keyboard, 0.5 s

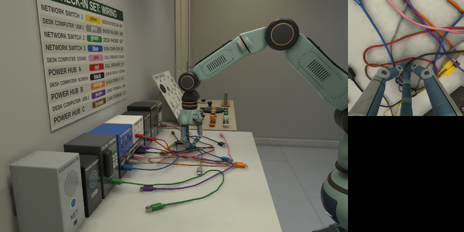R 58 358 1049, 0 100 -1, -98 0 22, 0, tips 0 -8 148, 7 4 149, -5 5 148. Base. Camera 381, 0 22 98, 100 1 0

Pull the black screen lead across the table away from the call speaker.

> d1 r14 z5
